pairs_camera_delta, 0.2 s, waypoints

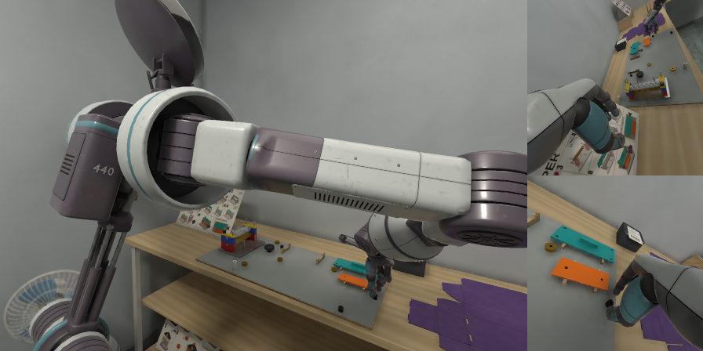R 389 392 921, -4 99 14, 75 -6 66, 15, tips 22 33 153, 23 83 155, 9 54 92. L -314 71 1427, -4 99 15, -100 -5 3, 40, tips 22 -28 153, 30 -88 155, 6 -88 154. Camera 550, 4 -99 -14

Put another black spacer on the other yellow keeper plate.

R: position x=+0 y=+6 z=+1 thumb thumb_x=+0 thumb_y=+0 thumb_z=+0 index index_x=+0 index_y=+0 index_z=+0 middle middle_x=+0 middle_y=+0 middle_z=-1 | L: position x=+0 y=+0 z=+0 grip=+1 thumb thumb_x=+0 thumb_y=+0 thumb_z=+0 middle middle_x=+0 middle_y=+0 middle_z=-1
